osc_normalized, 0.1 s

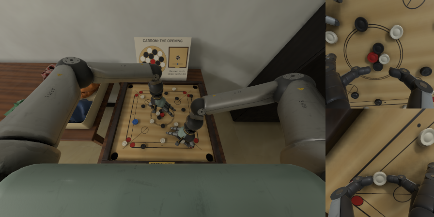R 317 -121 1, -10 10 -99, 65 76 1, 27, tips 0 -23 129, 23 103 129, 0 22 131, -23 102 130. L 520 21 41, -1 -6 -100, 29 96 -6, 37, tips 0 28 129, 23 -97 133, 0 -26 130, -23 -98 133. Base. Head 0 57. Camera 125 -2 677, 54 0 -84, 0 -100 0

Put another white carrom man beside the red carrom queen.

[0.000, 0.002, 0.000, 0.000, 0.000, 0.000, 0.82, 0.000, 0.013, -0.005, 0.000, -0.019, 0.013, 0.000, -0.021, -0.011, 0.000, -0.012, 0.018, -0.099, 0.097, 0.002, 0.002, 0.009, 0.114, 0.41, 0.000, 0.000, 0.000, 0.000, 0.000, 0.000, 0.000, 0.000, 0.000, 0.000, -0.004, -0.009, 0.000, 0.000, 0.000, 0.000, 0.000]
